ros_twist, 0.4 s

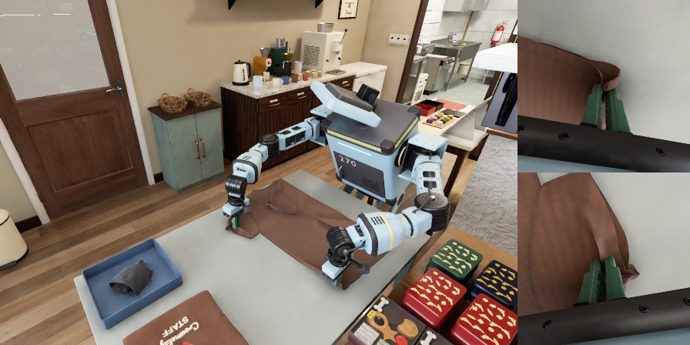R 692 -195 815, 5 0 -100, 99 14 5, 7. L 602 264 814, -15 0 -99, 99 0 -15, 7. Base. Camera 1243 579 1649, -57 -64 -51, -75 66 0

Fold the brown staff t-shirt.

right_twist: {linear: {x: -0.011, y: -0.001, z: 0.018}, angular: {x: 0.00, y: 0.00, z: 0.00}}
right_gripper: {position: 0.008}
left_twist: {linear: {x: -0.005, y: 0.002, z: 0.013}, angular: {x: 0.00, y: -0.03, z: -0.02}}
left_gripper: {position: 0.008}
cmd_vel: {linear: {x: 0.000, y: 0.000}, angular: {z: 0.000}}
